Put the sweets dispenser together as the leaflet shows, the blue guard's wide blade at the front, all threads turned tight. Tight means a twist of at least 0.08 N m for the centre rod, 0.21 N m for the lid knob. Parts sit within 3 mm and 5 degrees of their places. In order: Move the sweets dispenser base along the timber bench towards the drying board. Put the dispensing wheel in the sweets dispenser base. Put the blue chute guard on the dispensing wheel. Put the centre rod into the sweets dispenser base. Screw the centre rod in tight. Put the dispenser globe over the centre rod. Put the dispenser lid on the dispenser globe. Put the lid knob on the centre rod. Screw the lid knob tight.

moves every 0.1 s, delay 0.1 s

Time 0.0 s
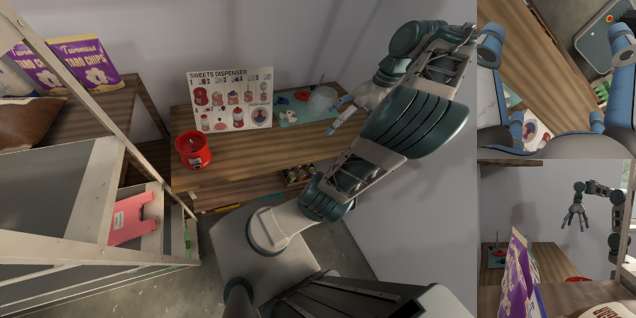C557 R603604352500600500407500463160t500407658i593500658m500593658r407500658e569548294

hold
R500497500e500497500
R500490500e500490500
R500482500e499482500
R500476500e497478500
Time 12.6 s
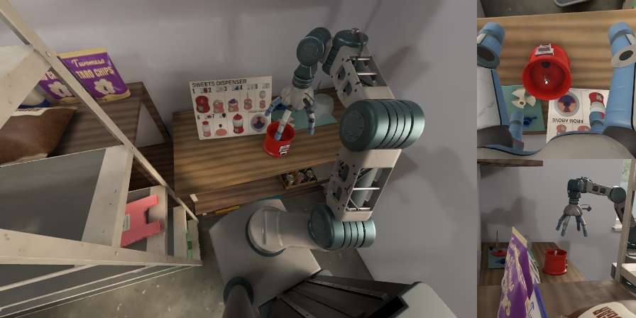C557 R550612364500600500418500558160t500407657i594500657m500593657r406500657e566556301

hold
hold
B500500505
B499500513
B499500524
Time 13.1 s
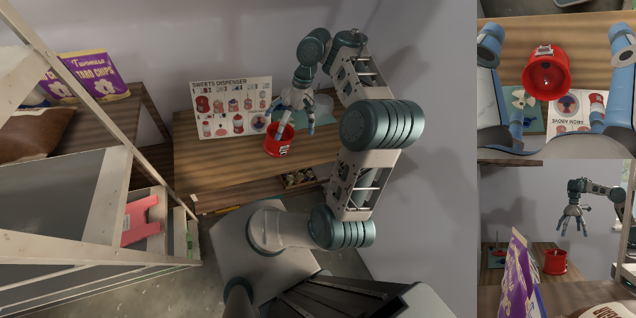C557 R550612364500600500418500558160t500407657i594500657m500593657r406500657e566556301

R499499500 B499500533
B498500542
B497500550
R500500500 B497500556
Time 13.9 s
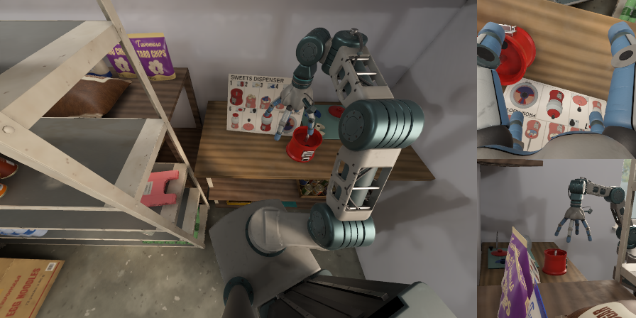C557 R550612364500600500418500557160t500407657i594500657m500593657r406500657e566556301

B496500578
B496500579
B497500580
B497500579
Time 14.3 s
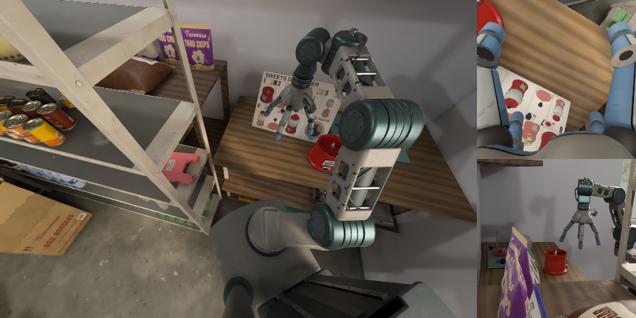C557 R550612365500600500418500557160t500407657i594500657m500593657r406500657e565556301

B496500576
B496500572
B497500568
B497500563
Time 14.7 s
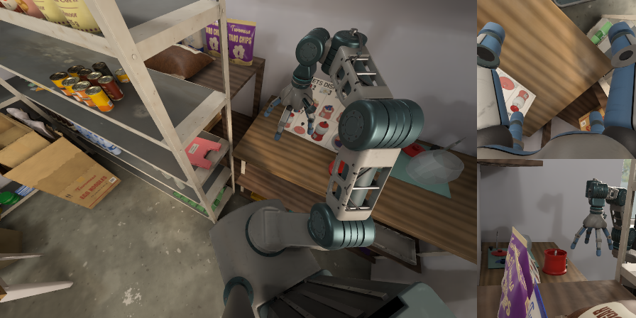C557 R550612365500600500418500557160t500407657i594500657m500593657r406500657e565556301

B497500557
B498500549
R501500500 B498500541
B498500532
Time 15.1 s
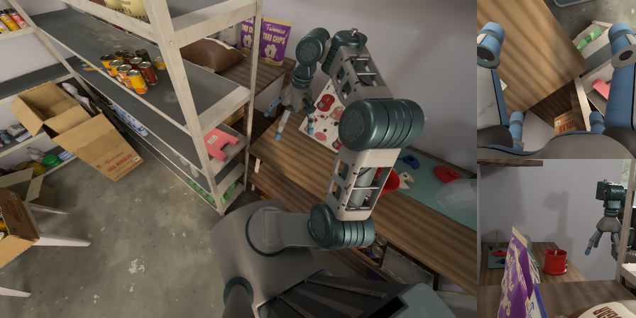C557 R550612365500600500418500557160t500407657i594500657m500593657r406500657e565556301

B499500523
B500500513
R501500500500501500500 B499500505
B495500503
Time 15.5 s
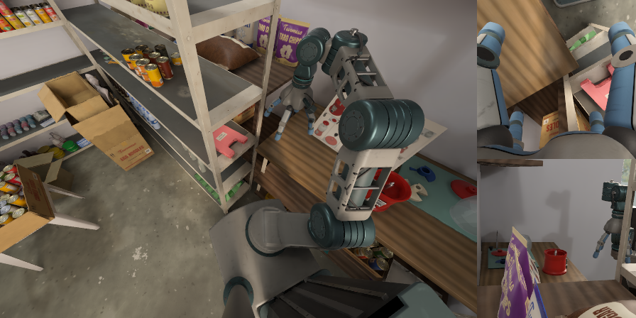C557 R550612365500600500418500557160t500407657i594500657m500593657r406500657e566556301

B488500505
B480500510
B472499515
B465499520
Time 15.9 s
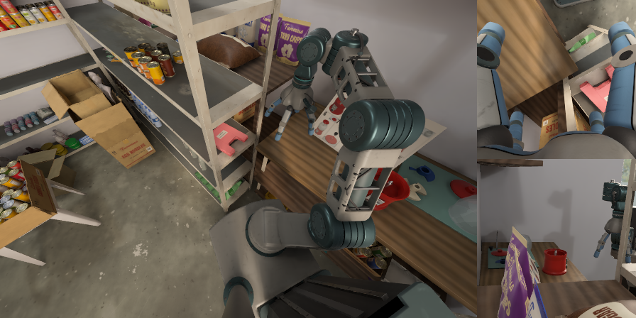C557 R551612364500600500418501558160t500407657i594500657m500593657r406500657e566556300

B459499521
B453499523
R500500500 B447498527
B442498530
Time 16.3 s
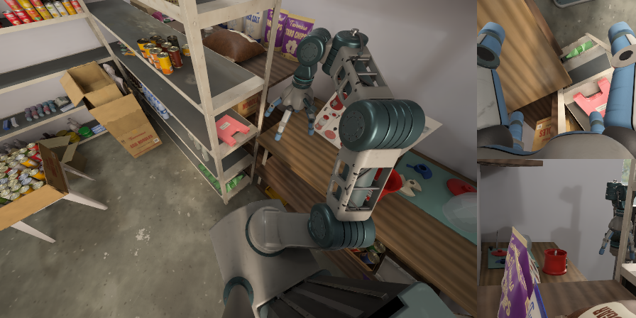C557 R551612364500600500418501557160t500407657i594500657m500593657r406500657e566556301

B438498530
R500499499 B435498531
B432498534
B431498534
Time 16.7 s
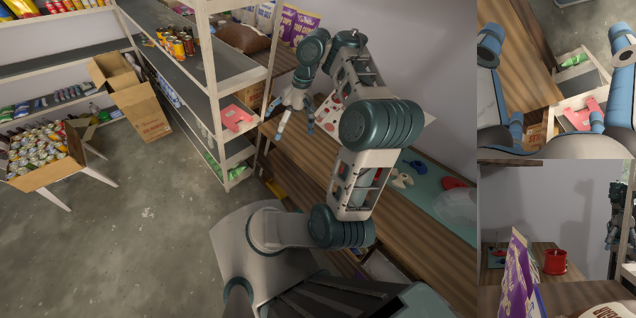C557 R550612364500600500418500557160t500407657i594500657m500593657r406500657e566556301

R500500500 B431498535
B431497535
B432497534
B434498531
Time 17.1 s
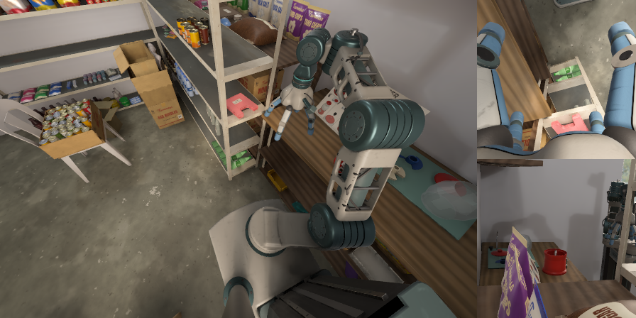C557 R550612364500600500418500558160t500407657i594500657m500593657r406500657e566556301

B437498529
B441498530
B446498528
B451499523
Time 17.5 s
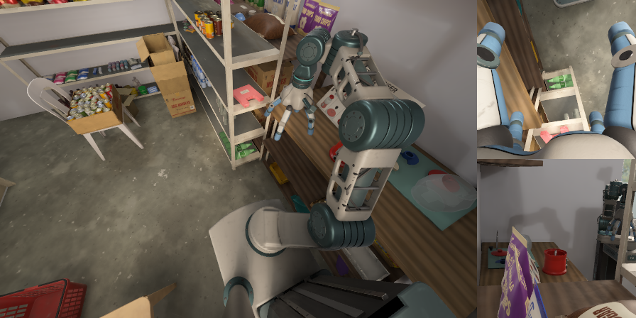C557 R550612364500600500418500557160t500407657i594500657m500593657r406500657e566556301

B457499520
B464499518
R500501501 B471499515
B478499510
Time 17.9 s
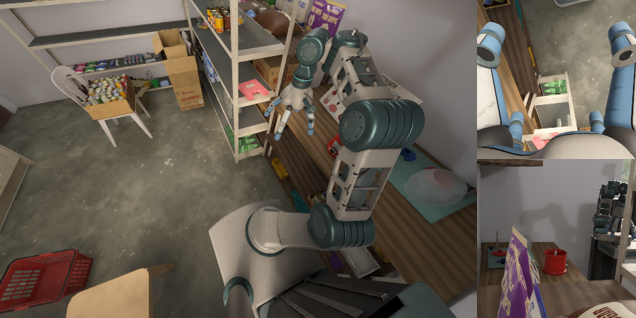C557 R550612365500600500418500557160t500407657i594500657m500593657r406500657e565556301

B486499506
B494499502
B500500498
R500500501 B502499494
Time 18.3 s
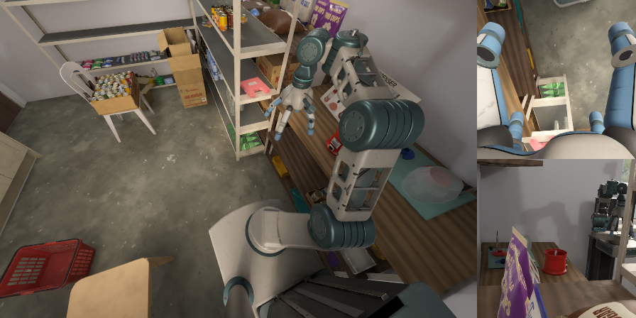C557 R550612365500600500418500558160t500407657i594500657m500593657r406500657e566556301

B502499487
B503499480
B505499473
B506499468
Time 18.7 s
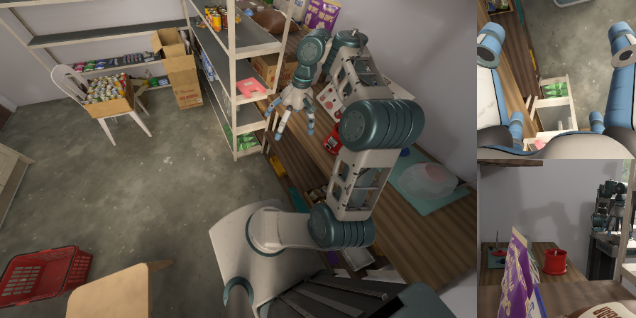C557 R550612364500600500418500557160t500407657i594500657m500593657r406500657e566556301

B506499463
B506499457
R501500500 B507499451
B509499446
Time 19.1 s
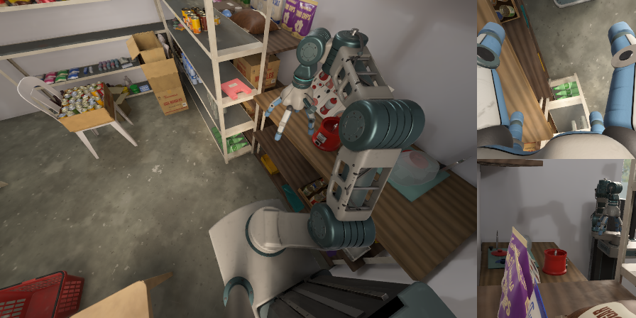C557 R550612364500600500418500557160t500407657i594500657m500593657r406500657e566556301

B510499442
R500500500 B510499438
B510499433
B511499429
